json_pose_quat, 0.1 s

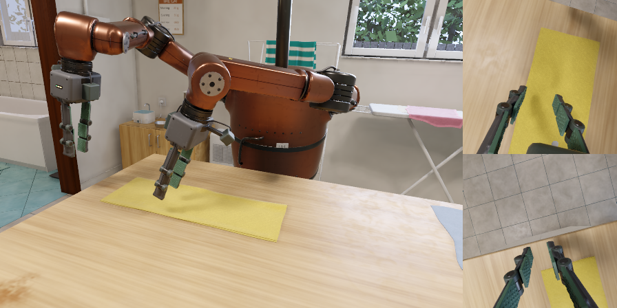R 771 -363 127, 0 -17 -99, -100 0 0, 30. L 761 -109 65, 0 -37 -93, -100 0 0, 53. Camera 1318 233 366, -89 -31 -33, -34 94 4
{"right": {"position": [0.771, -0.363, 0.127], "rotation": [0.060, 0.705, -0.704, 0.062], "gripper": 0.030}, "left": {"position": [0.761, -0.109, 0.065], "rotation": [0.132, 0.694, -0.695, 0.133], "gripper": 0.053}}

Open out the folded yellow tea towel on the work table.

{"right": {"position": [0.772, -0.363, 0.126], "rotation": [0.061, 0.705, -0.703, 0.063]}, "left": {"position": [0.781, -0.073, 0.075], "rotation": [0.127, 0.696, -0.696, 0.125], "gripper": 0.045}}
